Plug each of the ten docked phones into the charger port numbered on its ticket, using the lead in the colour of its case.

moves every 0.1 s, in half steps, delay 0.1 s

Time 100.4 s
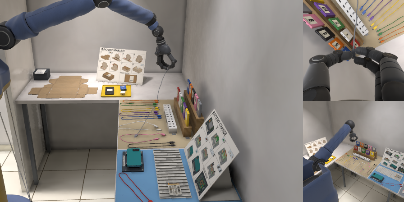C525 R538674763533595502429523566004t500486658i515513660m485512660e435551687

Ri500494497m500496498
Rt500506497
Ri500493497m500495498
Rt500507496i500492496
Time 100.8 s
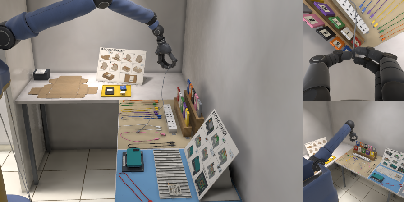C525 R539674764533594502430523568004t500486658i515513660m485511660e435551688

R496496499
R495494497
hold
hold
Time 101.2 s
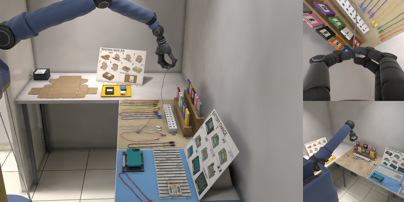C525 R539674764534594502430523567004t500486659i515513661m485511660e435551688

hold
hold
hold
R497474497501500498500
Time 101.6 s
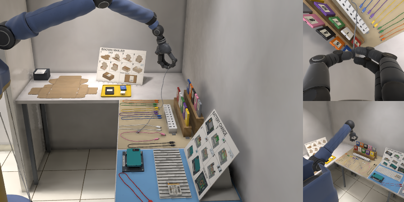C525 R539673764534594502430523567004t500486659i515513661m485511660e435551688

R499452494501502498500
R498434490501504498500
R498430490503504497500e490478500
R497430488503504497500
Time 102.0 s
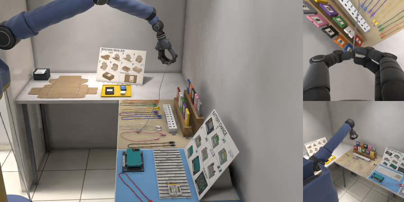C525 R539664763535594503432524569004t500486659i515513661m485511660e433547686

R496432484503506497500
R493436479503510497500
R491436473503510497500
R489438470505510497500
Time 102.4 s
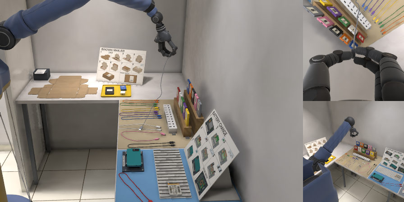C525 R539650759538593503436523573004t500486659i515513661m485511660e429539681

R488440466506512499500
R484444461504512499500
R482446459504512499500m500494497
R479448458506512499500
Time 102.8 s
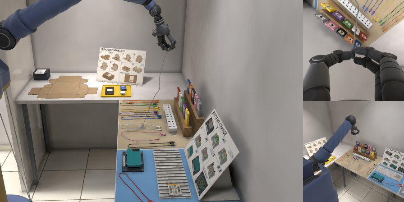C525 R536638752540592504443521579004t500486659i515513661m485511660e425532673

R479450456506514499500
R477452454506516499500e482482469
R474452453506516499500
R470456454506516501500
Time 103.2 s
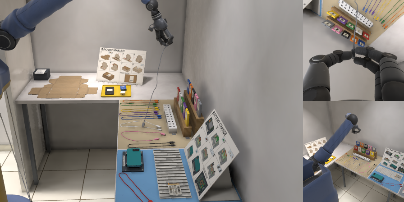C525 R532628742542591504453518586004t500486659i515513661m485511660e420526663

R470458454508518500500
R473462455508518500500
R474466459506516501500
R477472466506514501500
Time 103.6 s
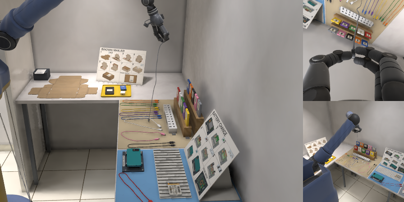C525 R527620733543590504464513592004t500486659i515513661m485511660e414522651

R482480476504512501500
R488488484502506501500
hold
hold
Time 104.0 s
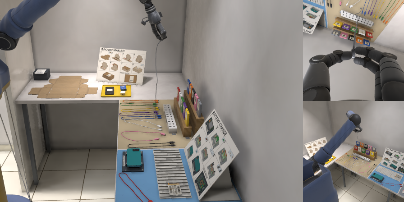C525 R524616728543590504470510595004t500486659i515513661m485511660e411520645

hold
hold
hold
hold
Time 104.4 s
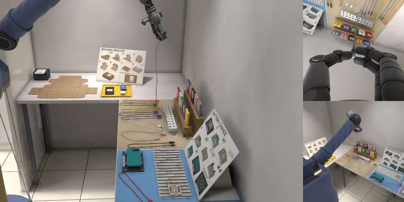C525 R524617728542590504470510595004t500486659i515513661m485511660e411520645

hold
hold
hold
hold
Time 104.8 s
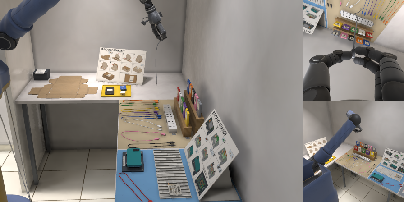C525 R524616728542590504470510595004t500486659i515513661m485511660e411520645

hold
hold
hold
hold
